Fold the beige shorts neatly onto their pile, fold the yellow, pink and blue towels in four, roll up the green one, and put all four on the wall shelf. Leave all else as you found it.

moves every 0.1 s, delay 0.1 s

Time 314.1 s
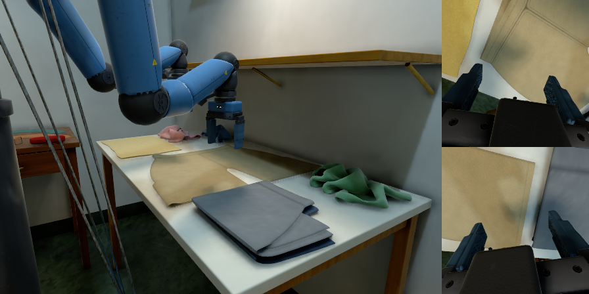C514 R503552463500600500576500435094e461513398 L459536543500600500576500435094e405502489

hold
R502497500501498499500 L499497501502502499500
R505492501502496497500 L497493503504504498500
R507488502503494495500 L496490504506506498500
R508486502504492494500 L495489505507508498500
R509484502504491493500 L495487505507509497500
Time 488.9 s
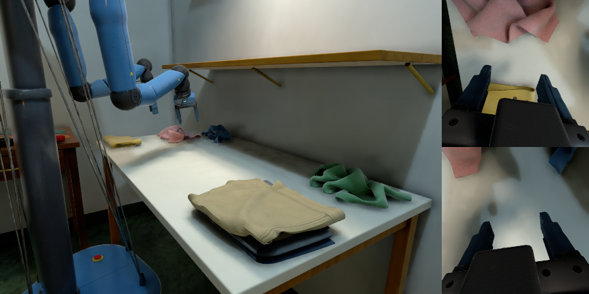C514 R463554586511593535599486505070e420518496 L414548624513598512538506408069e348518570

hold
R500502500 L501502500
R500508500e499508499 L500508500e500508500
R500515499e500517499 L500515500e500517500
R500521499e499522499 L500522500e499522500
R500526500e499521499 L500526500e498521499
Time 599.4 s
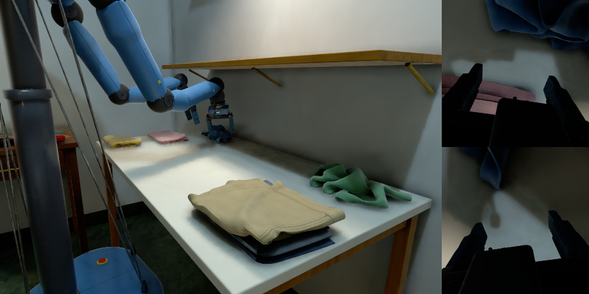C514 R501568591512595528599492485094e445522512 L463563643525594523547509412093e384522584

R499500500500499500496 L498500499500500500496
R500499503502496501500 L490500496501502500500
R500498505504493501489 L479499493502505500491
R499496507505491502500 L472499491502506500500
R497495508505490502484 L469498489502507501486
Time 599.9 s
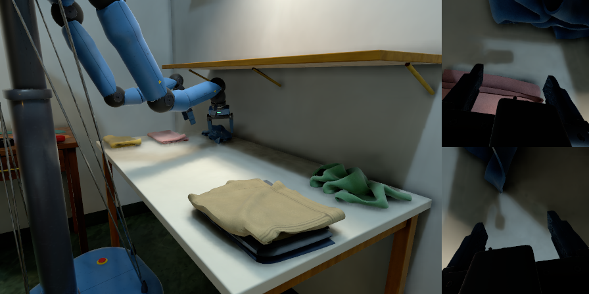C514 R501568593508594533600494492084e446522512 L457563641526594523543510410085e380525582

R498494510506488502500 L466497486502508501500
R499495510507487503492 L465496484502509500493
R499494510508486504500 L466496483503510501500
R498494511508486504492 L467495481503510501497
R498494511508486503500 L468492479503511502500
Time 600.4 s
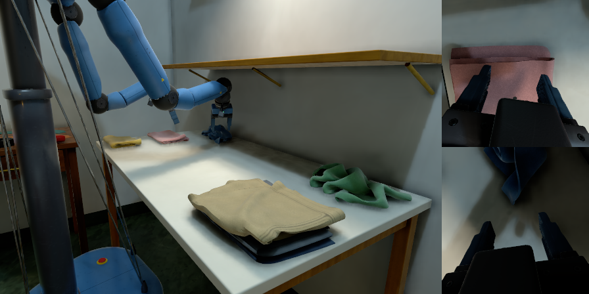C514 R500565598494589545599499516060e450520513 L438561633529593523527515405067e364531572

R497494510507486503492 L469488478503512502497
R497494510507486503500 L472485477503513502500
R498494510507486503494 L476482477503512503500
R499495508507488503500 L480481478502511503500
R499495507506489503495 L483481480502511502496
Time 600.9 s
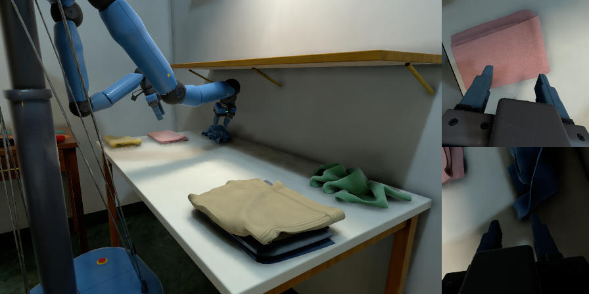C514 R499562604476582552591500541045e456515516 L423553621531592522504522402064e351533561

R499496506505490502500 L486482482502509502500
R499496505504492502500 L489484484501507502500
R499498503502496501500 L494491491501504501500
R500499501501499500500
L500500500
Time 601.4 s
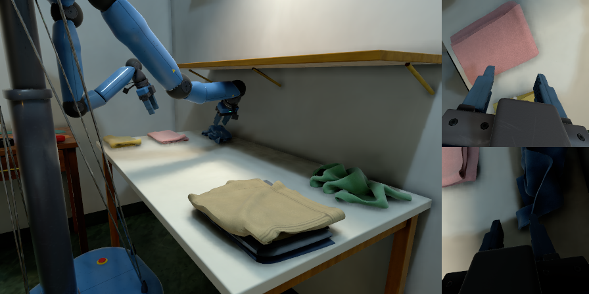C514 R499560607466577554584500554040e461510519 L417545613532593521491525404060e346533558

R500500500
hold
hold
hold
R500500501 L501499501
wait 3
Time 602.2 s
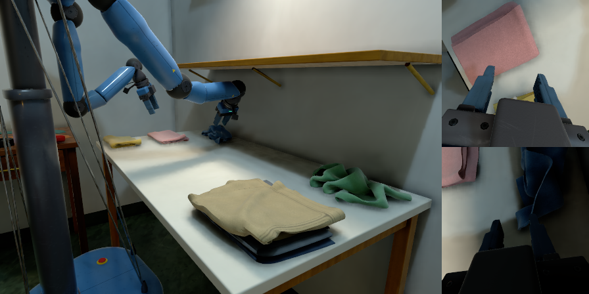C514 R499560607466577554584500553040e461510519 L417545614532593521491525403060e347533558

R500502499 L500503500
R500508499e500508500 L500509500e500509500
R500517500e500517500 L499517500e500518500
R500523500e500521501 L500522500e500522500
R500524500e501520501 L500524500e499521499
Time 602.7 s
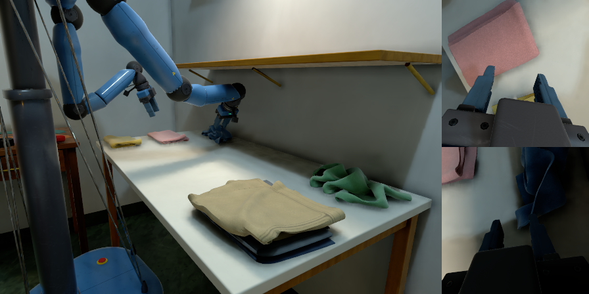C514 R499565607466577554585500553040e462514519 L417550613532593521491525403060e346537558

R500523500e500520500 L500524500e499520499
R500518500e500520500 L500519499e501520501
R500510500e500518500 L500510499e504518503
hold
hold
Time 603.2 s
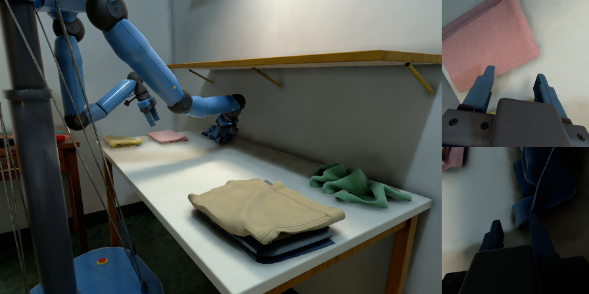C514 R499575607466577554585500553040e462525519 L417561613532593521491525403060e346548558

hold
hold
hold
R497506503
R495511507
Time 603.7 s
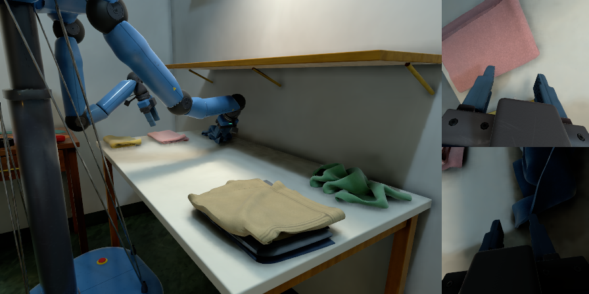C514 R499575607466577554584500553040e462525519 L417560613532593521491525403060e347548558

R495512509
R495510508
R495509507
R496508505
R498505504500500500500
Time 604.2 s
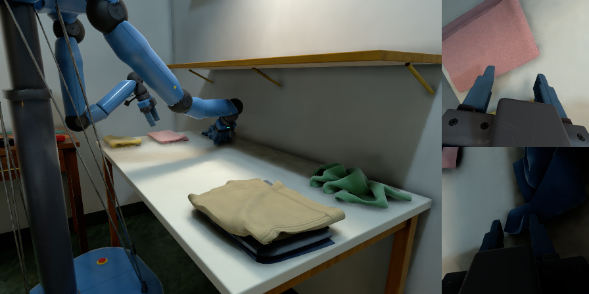C514 R496581611466577554584500554040e461523522 L417560613532593521491525403060e347548558

R499503502
R499502501
hold
hold
R500499500500500500492
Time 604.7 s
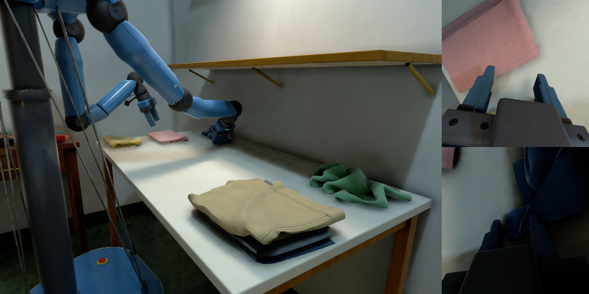C514 R495583612466577554584500554040e462522523 L417560613532593521491525403060e347548558

hold
hold
R500500500
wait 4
R500500500500500500492
hold
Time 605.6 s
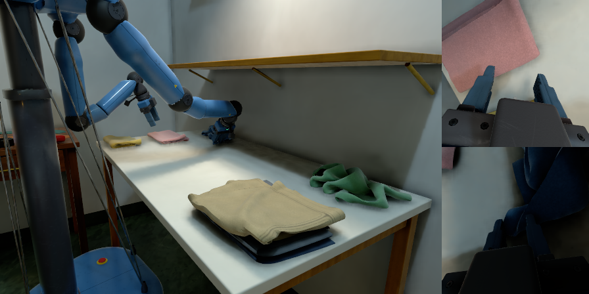C514 R495583612466577554584500554025e462522523 L417560613532593521491525403060e347548558

hold
R500499500500500500490
R500499500500500500490
hold
hold
R500500500500500500494
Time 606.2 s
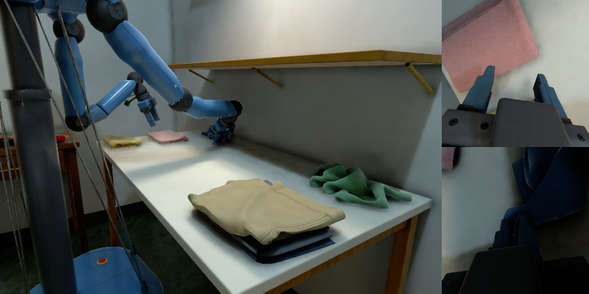C514 R495583612466577554584500554014e462522523 L417560613532593521491525403060e347548558

hold
hold
hold
R499500500500500500495
hold
R500500499
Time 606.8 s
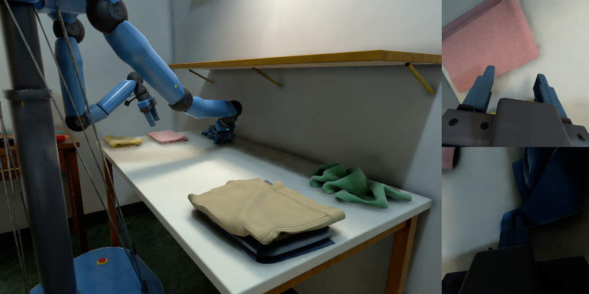C514 R495583612466577554584500554002e462522523 L417560613532593521491525403060e347548558

hold
R500500500
hold
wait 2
R501498495
R502495490
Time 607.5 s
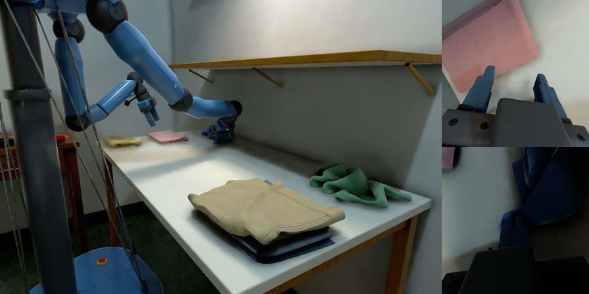C514 R495583612466577554584500554002e462522523 L417560613532593521491525403060e347548558

R502494486
R502493485499500500500
R502492484
R502492482
R502492480499500499500
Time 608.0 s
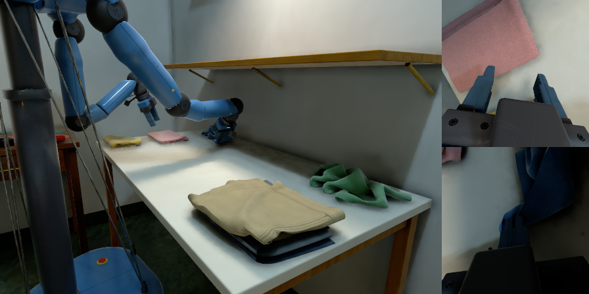C514 R497579605466577554584500553002e460527518 L417560613532593521491525403060e347548558

R502491479
R501491478
R500492476
R500492475499499500500
R500492473499500500500
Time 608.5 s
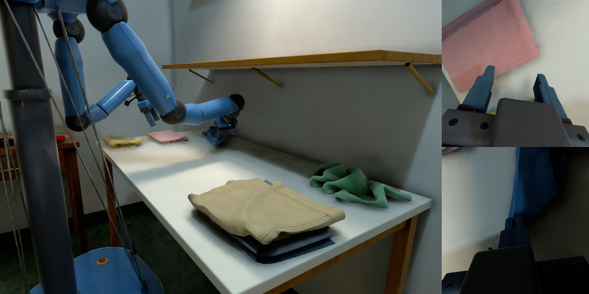C514 R497575593467578553585500553002e456533510 L417560613532593521491525403060e347548558

R500493472498502498500
R500494471498503497500
R499493470497504496500
R499494469497505495500
R498494468497506495500
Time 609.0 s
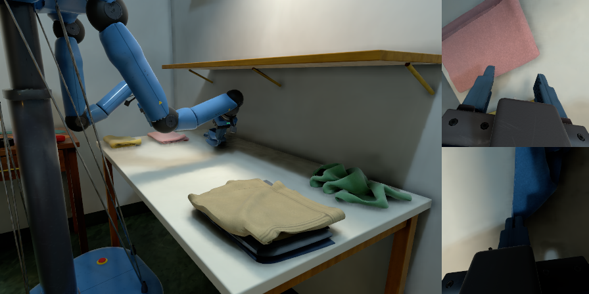C514 R497571577473581551587498550002e450539501 L417560613532593521491525403060e347548558

R497494467497506496500
R496495467497505496500
R495495467497505495500
R495495468497505495500
R495496468497506496500
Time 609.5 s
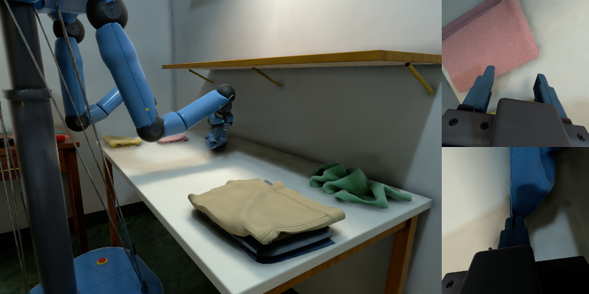C514 R495568559486586549591492541002e440544491 L417560613532593521491525403060e347548558

R494497468497505496500
R493497469497505496500
R493497471497504496500
R494497472498504497500
R494497474498504497500
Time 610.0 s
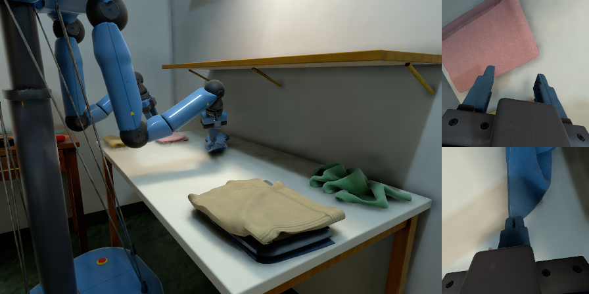C514 R492566542497589545594487532002e429547483 L417560613532593521491525403060e347548558

R494498476498504497500
R494499478498503497500
R495499480498503497500
R497499488
hold
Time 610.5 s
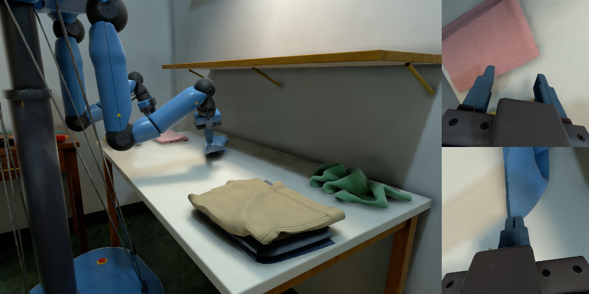C514 R489565529505590542595482526002e420548478 L417560613532593521491525403060e347548558

hold
hold
hold
hold
hold
hold
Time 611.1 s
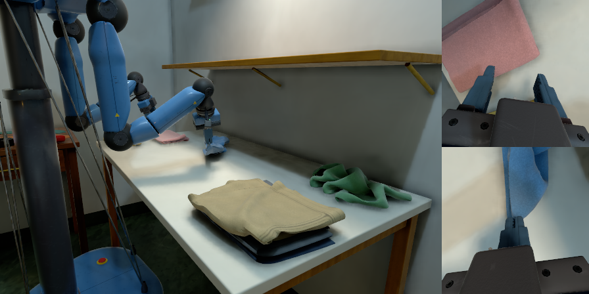C514 R488565528506591542595482526002e419548477 L417560613532593521491525403060e347548558

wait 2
B497500498
B486499493
B471499487
B457499482
B448499477
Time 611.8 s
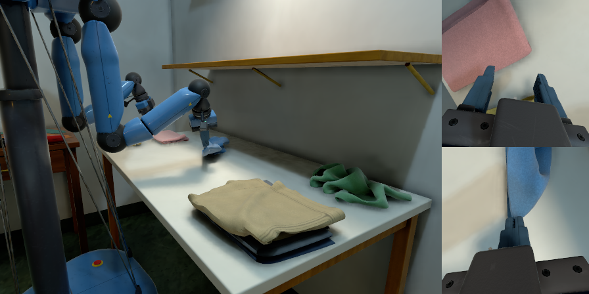C514 R484566520506591541596483524002e414548472 L415561607532593519488524404060e343548554

B443498474
R499499499 B444499475
B449499477
B458499481
B471499486
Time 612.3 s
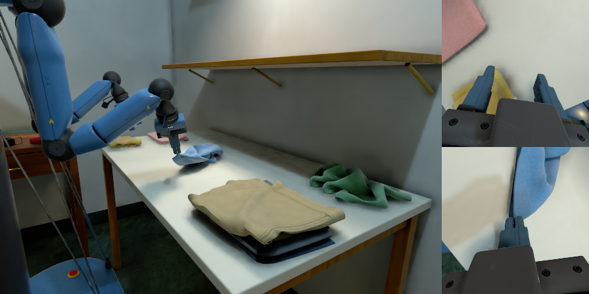C514 R461565489511590541597482515002e388548449 L400560582534592517480525405060e325548537

B486500493
hold
hold
hold
hold
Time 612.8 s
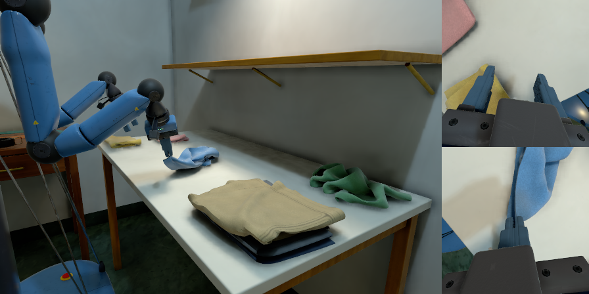C514 R457565485511591541598482513002e381548444 L398561579534593516478524406060e320548533

hold
hold
hold
hold
hold
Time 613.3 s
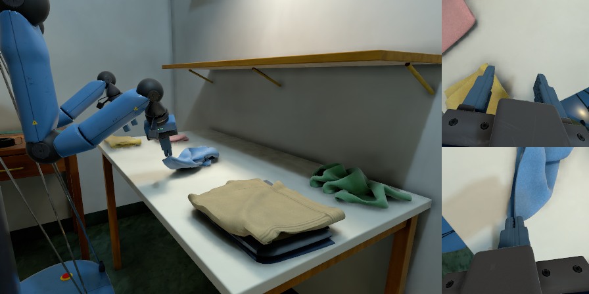C514 R457565484511591541597482513002e381548443 L398560578534593516478525406060e320548533

hold
hold
R499496500e500497500 L499496500e500497500
R500491500e500492500 L500491500e500492500
R501486500e500486500 L500486500e500486500
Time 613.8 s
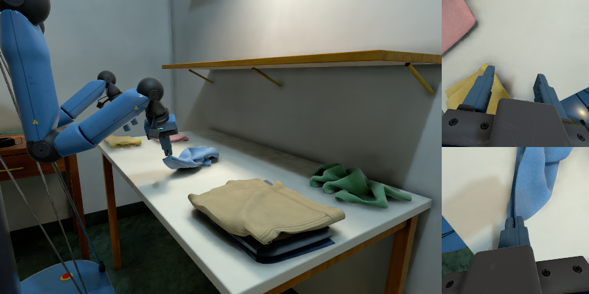C514 R457564484511591541598482513002e381548444 L398559578534593516478525406060e320548533

R500482500e500482500 L500482500e500482500
R500477500e501480500 L500477500e502480501
R500474500e502479501 L500474500e503479502
R500475500e502479500 L500476500e502479501
R500478500e500479500 L500479500e500480500
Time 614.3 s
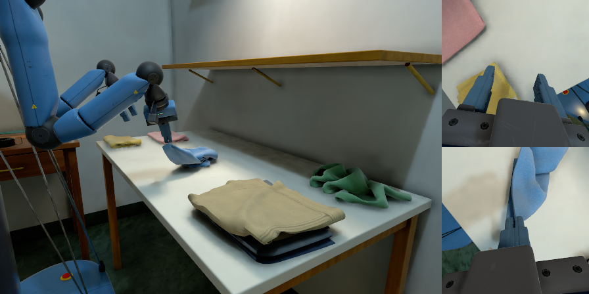C514 R457552485511591541597482513002e382538444 L398547579534593516478525406060e321538534

R500479500e500480500 L500479500e500480500
R500481500e499480500 L500481500e499480499
R500480500e499480500 L500480500e499480500
R499479499e500480500 L499479499e500480500
R500480499e500480500 L500480500e500480500
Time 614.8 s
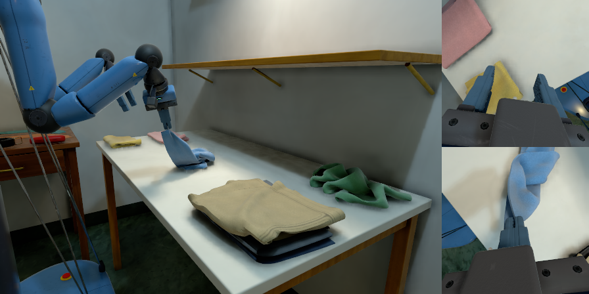C514 R457541485511591541597482513002e382527444 L398536579534593516478525406060e321527534

R500480500e500480500 L500480500e500480500
R500481500e499480500 L500481500e499480500
R500480500e499480500 L500481500e499480499
R500479500e500480500 L500479500e500480500
R500479500e500480500 L500479500e500480500
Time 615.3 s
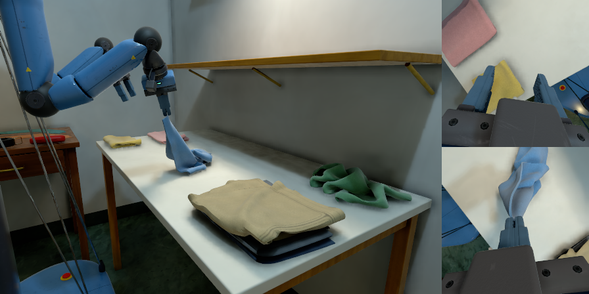C514 R457530484511591541598482513002e382516444 L398525578534593516478525406060e321516534

R500480500e499480500 L500480500e499480500
R500480500e499480500 L500480500e499479500
R499480500e499479500 L499480500e499479500
R499480500e499479500 L499481500e499479499
R500484500e497480499 L500484500e497479498
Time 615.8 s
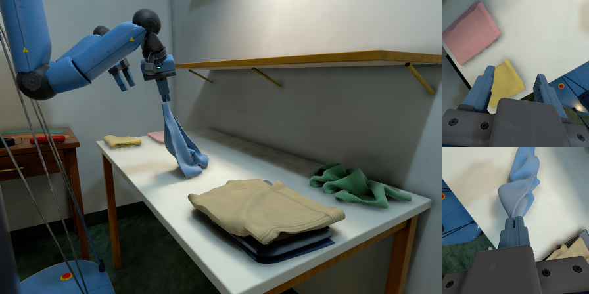C514 R457519485511591541598482513002e382504444 L398514579534593516478525406060e321504534

R500490500e497484499 L500490500e497484498
R500495500 L500495499
hold
L500499500
hold
